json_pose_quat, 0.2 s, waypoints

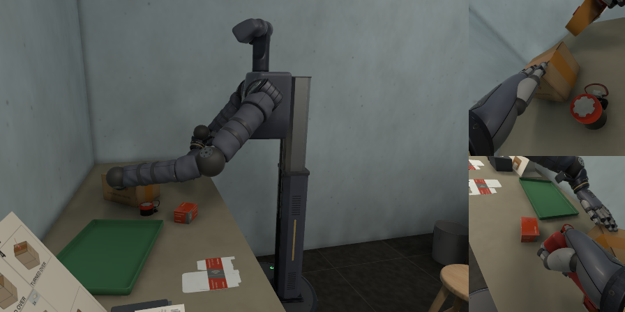R 329 113 901, -21 25 -94, 75 66 0, 0, tips 36 66 104, 20 38 77, 5 35 76, -8 27 74, -19 28 73. L 581 181 864, 6 -39 -92, -13 91 -40, 30, tips 56 -104 74, 27 -144 97, 5 -153 102, -18 -145 98, -40 -122 85. Base. Camera 281 1345 1320, -9 -97 -25, -100 9 1
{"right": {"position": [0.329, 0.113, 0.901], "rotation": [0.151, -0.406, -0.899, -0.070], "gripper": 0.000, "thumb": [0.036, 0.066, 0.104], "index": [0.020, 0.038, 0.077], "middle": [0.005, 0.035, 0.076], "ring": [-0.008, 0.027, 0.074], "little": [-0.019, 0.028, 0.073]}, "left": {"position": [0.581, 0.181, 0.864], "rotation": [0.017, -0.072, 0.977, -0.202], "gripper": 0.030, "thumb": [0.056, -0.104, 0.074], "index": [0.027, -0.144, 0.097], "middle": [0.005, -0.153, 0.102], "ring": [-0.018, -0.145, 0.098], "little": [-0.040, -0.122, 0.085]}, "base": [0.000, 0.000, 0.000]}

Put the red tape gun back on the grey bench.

{"right": {"position": [0.330, 0.113, 0.863], "rotation": [0.141, -0.409, -0.899, -0.066], "thumb": [0.033, 0.078, 0.095], "index": [0.020, 0.037, 0.069], "middle": [0.005, 0.035, 0.071], "ring": [-0.008, 0.026, 0.071], "little": [-0.017, 0.027, 0.070]}, "left": {"position": [0.579, 0.182, 0.857], "rotation": [0.013, -0.071, 0.979, -0.188], "gripper": 0.015, "thumb": [0.055, -0.104, 0.074], "index": [0.027, -0.141, 0.100], "middle": [0.005, -0.144, 0.111], "ring": [-0.017, -0.144, 0.099]}}
